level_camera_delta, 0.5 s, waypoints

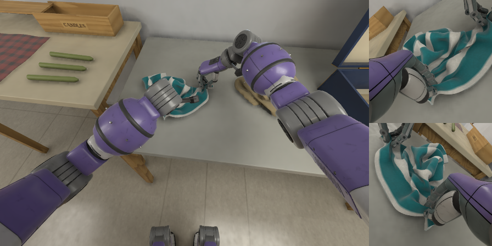R 93 468 480, 1 100 5, -96 0 29, 0, tips 18 43 122, 23 58 125, 4 56 124, -13 53 122. L -68 470 346, 0 100 0, 30 0 -95, 0, tips 17 -42 122, 23 -57 125, 4 -56 124, -12 -52 122. Base. Head 0 58. Camera 504, 0 85 53, 100 0 0

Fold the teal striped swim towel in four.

R500449490495514502500t502525487i497481492m501493496r500499500 L496448503t502474487i497519492m500508496r500500500
